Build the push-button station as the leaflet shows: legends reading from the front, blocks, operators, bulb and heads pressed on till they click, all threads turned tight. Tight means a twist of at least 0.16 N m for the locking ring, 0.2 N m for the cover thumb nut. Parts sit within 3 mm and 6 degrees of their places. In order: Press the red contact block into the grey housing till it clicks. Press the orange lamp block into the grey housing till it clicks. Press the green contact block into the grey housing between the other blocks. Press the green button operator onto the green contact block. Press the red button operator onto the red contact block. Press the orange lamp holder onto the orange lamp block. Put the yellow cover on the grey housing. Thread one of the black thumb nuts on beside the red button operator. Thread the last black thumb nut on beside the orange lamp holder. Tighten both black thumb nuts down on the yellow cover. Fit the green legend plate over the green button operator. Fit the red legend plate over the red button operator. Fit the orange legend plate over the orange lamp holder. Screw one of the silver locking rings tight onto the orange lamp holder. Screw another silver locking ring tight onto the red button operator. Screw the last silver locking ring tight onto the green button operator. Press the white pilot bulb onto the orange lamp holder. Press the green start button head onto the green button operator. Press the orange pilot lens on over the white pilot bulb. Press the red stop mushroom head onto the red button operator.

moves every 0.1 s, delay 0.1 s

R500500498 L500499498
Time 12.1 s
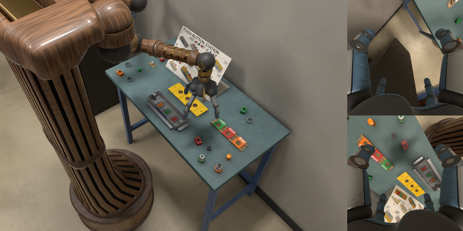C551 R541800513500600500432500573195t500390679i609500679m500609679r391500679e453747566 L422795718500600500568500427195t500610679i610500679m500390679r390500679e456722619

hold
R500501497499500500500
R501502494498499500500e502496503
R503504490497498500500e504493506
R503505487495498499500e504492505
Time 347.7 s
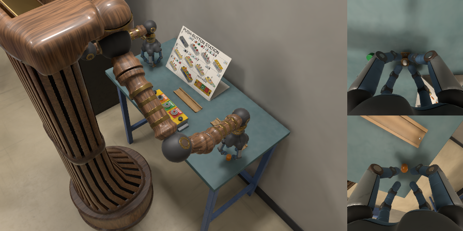C551 R581842468500600500533500405046t500467679i533500679m500533679r468500679e507734404 L469856655500600500509500600028t500524679i524500679m500476679r476500679e381788600

Lt500495500i495500500m500505500r505500500
L498499500500501500500i495500500m500505500r505500500
L498499500t500495500i494500500m500506500r505500500
L499500500500499499500t500495500i494500500m500506500r505500500
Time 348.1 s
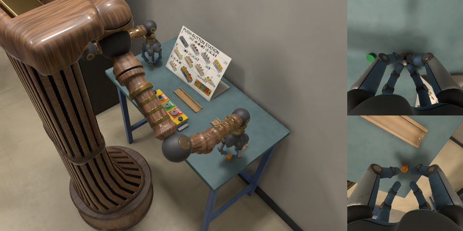C551 R581842468500600500533500405046t500467679i533500679m500533679r468500679e507734404 L469856655500600500509500600018t500518679i519500679m500481679r481500679e381788600

L499500500500499499500t500495500i494500500m500506500r506500500
L498499500500501500500t500495500i494500499m500506499r506500499
Lt500501500m500501499r501500499
L499499501500499500500t500496497i493500496m500508495r507500496
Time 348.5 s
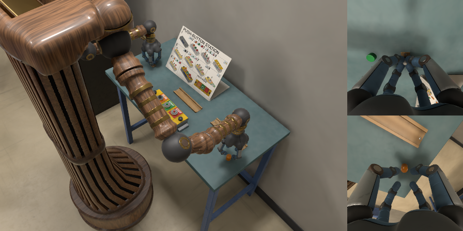C551 R581842468500600500533500405046t500467679i533500679m500533679r468500679e507734404 L469856655500600500509499600010t500514680i514500680m500485680r485500680e381788599

L499494500t500492495i488500493m500513492r512500493
L499486499t500490495i487500492m500515492r514500492
L499475496t500493496i490500494m500512494r512500494
L500468489
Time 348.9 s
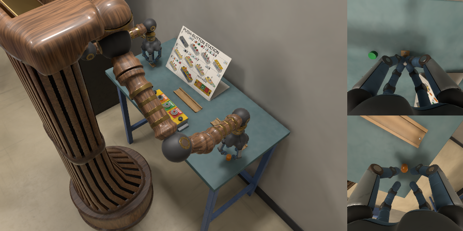C551 R581842468500600500533500405046t500467679i533500679m500533679r468500679e507734404 L469852655500600501508499600008t500513679i513500679m500486679r485500679e381788599

L503471472t500493496i489500494r512500494
L506477454t500492495i487500492m500514492r513500492
L508486444500501501500t500491495i486500492m500515492r515499492
L509492441t500490495i485500491m500516491r515499491
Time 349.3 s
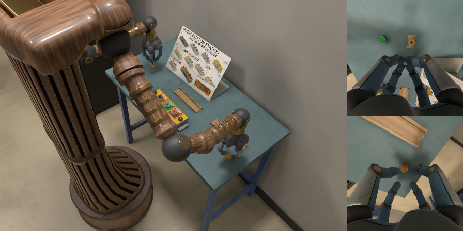C551 R581842468500600500533500405046t500467679i533500679m500533679r468500679e507734403 L472840640501600501508499600008t500513678i513500679m500486679r486500679e380789594

L509495441499501500500
L508496442499501500500
L508497442499501500500
L509496442499502500500
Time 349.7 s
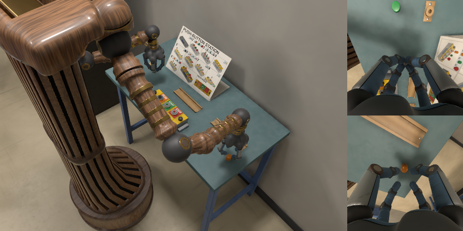C551 R581842468500600500533500405046t500467679i533500679m500533679r468500679e507734404 L477838614500600501509499600007t500513679i513500679m500486679r486500679e379791583

L509495442
L508496441
L508496441499501500500
L508496444
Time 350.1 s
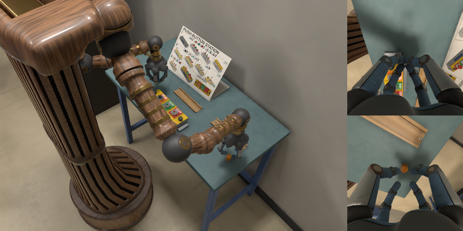C551 R581842468500600500533500405046t500467679i533500679m500533679r468500679e507734404 L481836588500600501511499599007t500513679i513500679m500486679r486500679e380791578

L507496450
L506497458
L504497470499501499500
L501498481
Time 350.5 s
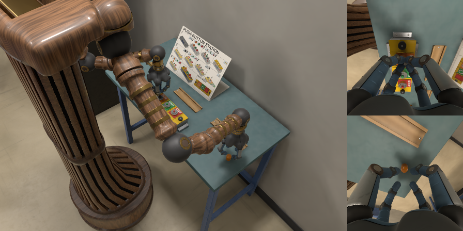C551 R581842468500600500533500405046t500467679i533500679m500533679r468500679e507734404 L485835567500600501512499599007t500513679i513500679m500486679r486500679e384791579

L500499491
hold
hold
hold
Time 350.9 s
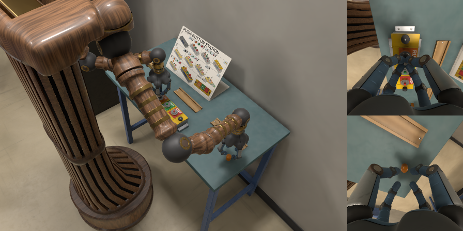C551 R581842468500600500533500405046t500467679i533500679m500533679r468500679e507734404 L486835563500600500512499599007t500513679i513500679m500486679r486500679e385791580

hold
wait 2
L499504500500500501500
L499509500
L499510501
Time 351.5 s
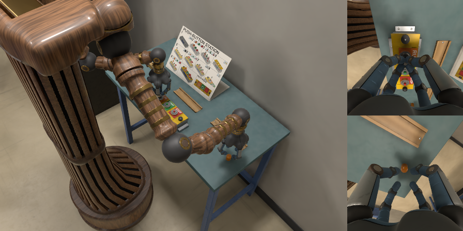C551 R581842468500600500533500405046t500467679i533500679m500533679r468500679e507734404 L486836563500600500512500599007t500513679i513500679m500486679r486500679e386790580

L498509501
L498507500
L498505500
L498506500
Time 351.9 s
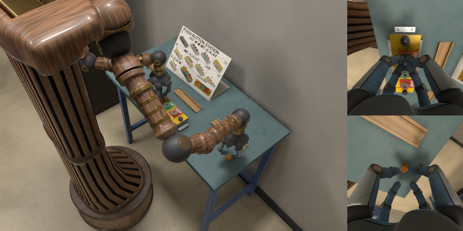C551 R581842468500600500533500405046t500467679i533500679m500533679r468500679e507734404 L486839563500600500512500599007t500513679i513500679m500486679r486500679e385791579

L499507500t500490494i486501492
hold
hold
L499504500
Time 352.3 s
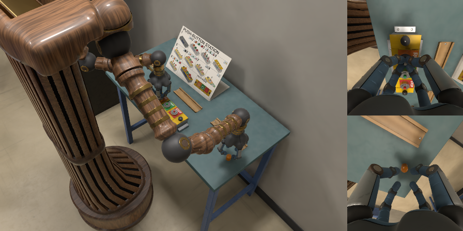C551 R581842468500600500533500405046t500467679i533500679m500533679r468500679e507734404 L486839563500600500512500599007t500513678i513500679m500486679r486500679e385791579

L498501500
L498500500
L499499500
hold
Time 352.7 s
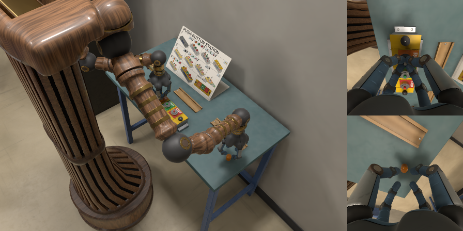C551 R581842468500600500533500405046t500467679i533500679m500533679r468500679e507734404 L486839563499600500512500599007t500513678i513500679m500486679r486500679e385791579

Lt500491495i485500491r515500491
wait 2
Lt500495498i492500496m500508496r508500496
L498499500500501500500t500499500i499500500m500501500r500499500
Lt500501500i501500500m500499500r499500500
L499499500t500501499i502500499m500498499r499500499
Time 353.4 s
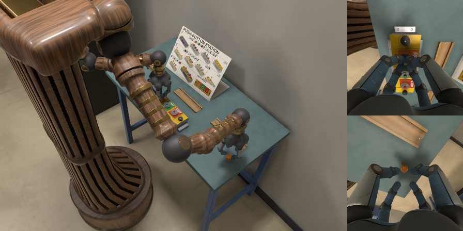C551 R581842468500600500533500405046t500467679i533500679m500533679r468500679e507734404 L486839563499600500513500599009t500514679i513500679m500486680r485500679e385791579

L499495501500499499500t500502499i502500499m500498499r498500499
L497491502t500503499i502500499m500497499r497500499
L493490510t500507500i508500500m500492500r493500500
L489493519i507500500m500494500
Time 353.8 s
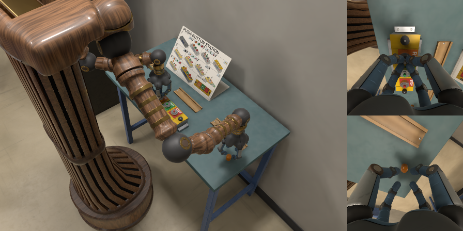C551 R581842468500600500533500405046t500467679i533500679m500533679r468500679e507734404 L486837564500600500512500599013t500516678i516500678m500483679r483500678e385791579

L484497529r496500501
L481501535
L482502534
L484502529
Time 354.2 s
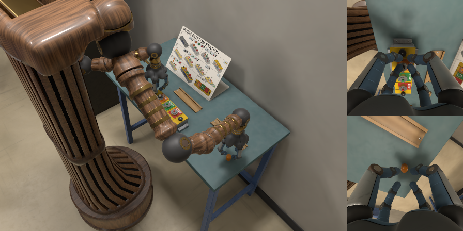C551 R581842468500600500533500405046t500467679i533500679m500533679r468500679e507734404 L480836576500600500512500599025t500522678i522500678m500477679r477500679e378792573

L488502521
L491502514501500501500
L495501507
hold
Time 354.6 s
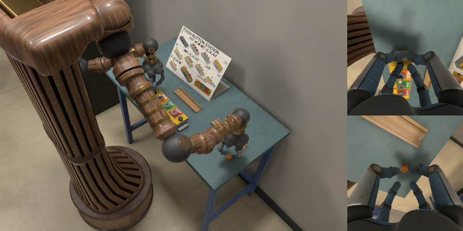C551 R581842468500600500533500405046t500467679i533500679m500533679r468500679e507734404 L475837585500600500512500599025t500522678i523500678m500477679r477500679e375792569

hold
hold
R498499499 L498499499 B501500500
R497499496 L497499496 B503501500
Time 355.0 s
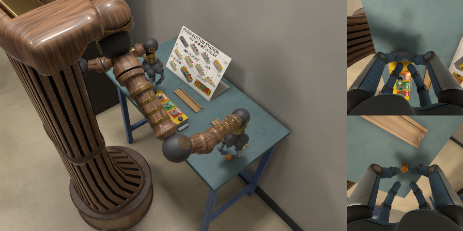C551 R581842468500600500533500405046t500467679i533500679m500533679r468500679e507734404 L474837586500600500512500599025t500522678i523500678m500477679r477500679e375792569

R495499493 L495500493 B507503500
R494499492 L494500492 B509504500
R494499492 L494500492 B511505500
R494499490 L494500491 B511505500
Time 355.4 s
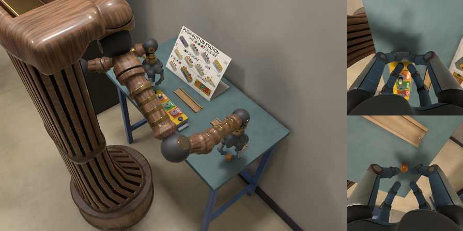C551 R581842468500600500533500405046t500467679i533500679m500533679r468500679e506734404 L474837586500600500512500599025t500522678i523500678m500477679r477500679e375792569

R495499491 L495500491e498499491 B509504500
R496499493 L496499493e499499493 B506502500
Le500500499
L497499497
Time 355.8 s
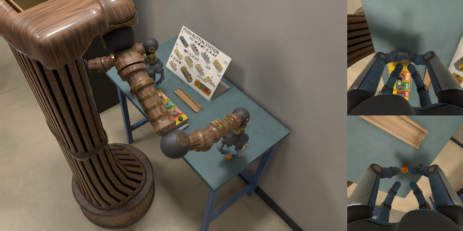C551 R581842469500600500533500406046t500467679i533500679m500533679r468500679e505734406 L474837587500600500512500599025t500522678i523500678m500477679r477500679e375792569

hold
hold
L499500502
hold
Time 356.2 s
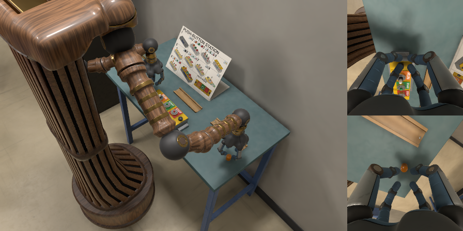C551 R581842468500600500533500405046t500467679i533500679m500533679r468500679e505734406 L474836585500600500512500599025t500522678i523500678m500477679r477500679e375792568

hold
hold
R498498499
hold
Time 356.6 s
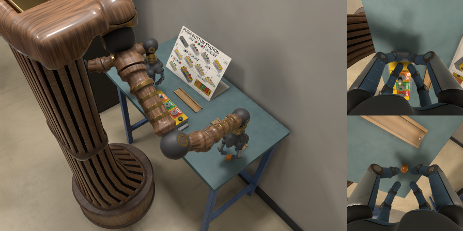C551 R581842468500600500533500405046t500467679i533500679m500533679r468500679e505734406 L474837586500600500512500599025t500522678i523500678m500477679r477500679e375792569

L498500501t500502500i502500500m500498500r498500500
L494501511t500508500i508500500m500492500r493500500
L488501523t500509501i509500501m500491500r491500500
L481502536
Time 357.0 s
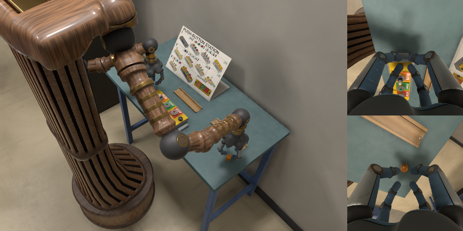C551 R581842468500600500533500405046t500467679i533500679m500533679r468500679e505733406 L473837588499600500512500599030t500525678i525500678m500475679r475500679e374792568

L476504547t500503500i504500500
L474505552
L474504553
L474504553
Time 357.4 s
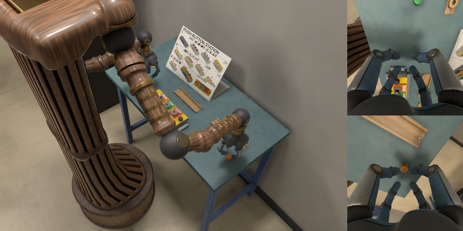C551 R581841468500600500533500405046t500467679i533500679m500533679r468500679e505734406 L464839607500600500512500599044t500531679i532500679m500468679r468500679e372792565

L474504553
L476504549
L479503542
L483502532
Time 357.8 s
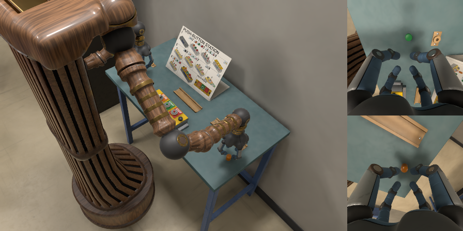C551 R581842468500600500533500405046t500467679i533500679m500533679r468500679e505734406 L453841630500600499512501599044t500532679i532500679m500468679r468500679e372792568

L489501521
L494501511
hold
hold
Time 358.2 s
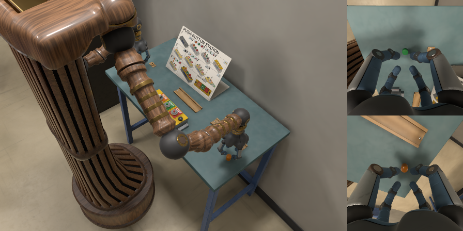C551 R581841468500600500533500405046t500467679i533500679m500533679r468500679e505734406 L448842640500600500512500599044t500532679i532500679m500468679r468500679e373792572

hold
hold
L498510500500500499500
L498520500
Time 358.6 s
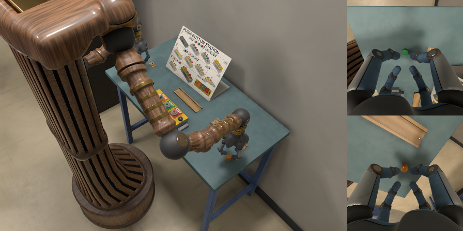C551 R581842468500600500533500405046t500467679i533500679m500533679r468500679e505734406 L448842640500600500512500599044t500532679i532500679m500468679r468500679e373792572

L498526500e501500494
L498527500e502500494
L498523501
L498517500
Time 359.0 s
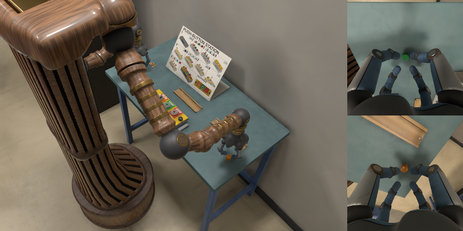C551 R581842468500600500533500405046t500467679i533500679m500533679r468500679e505734406 L448853640500600500512500599044t500532679i532500679m500468679r468500679e373792569

L498513500
L499510500
L499505500
hold
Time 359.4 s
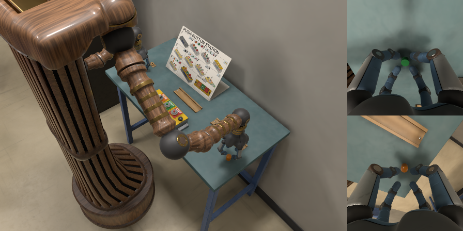C551 R581841468500600500533500405046t500467679i533500679m500533679r468500679e505734406 L448859641500600500512500599044t500532679i532500679m500468679r468500679e373792569

L498500500
hold
Lt500498500i498500500m500502500r503500500
L499500500500501500500t500496500i496500500m500505500r505500500
Lt500496500
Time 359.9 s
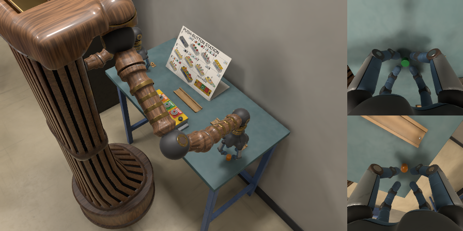C551 R581842468500600500533500405046t500467679i533500679m500533679r468500679e505734406 L448859641500600500512500599043t500531679i532500679m500468679r469500679e373792568

Lt500496500i496500500m500505500r505500500
L498500500500499500500t500496500i496500500m500505500r505500500
Lt500496500i496500500m500505500r505500500
L499500501500501500500t500496500i495500500m500505500r505500500
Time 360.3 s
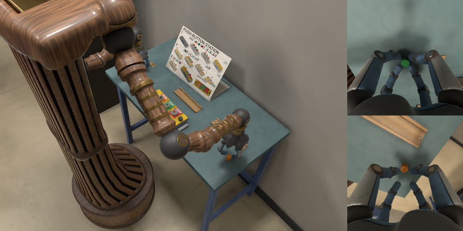C551 R581842468500600500533500405046t500467679i533500679m500533679r468500679e505734406 L448859640500600500512500599032t500526679i527500679m500474679r475500679e373792568

L499500501500501500500t500496500i495500500m500505500r505500500
L499500500500499500500t500496500i495500500m500505500r505500500
Lt500496500i495500500m500505500r505500500
L498500500500501500500t500498499i497500498m500503498r503500498
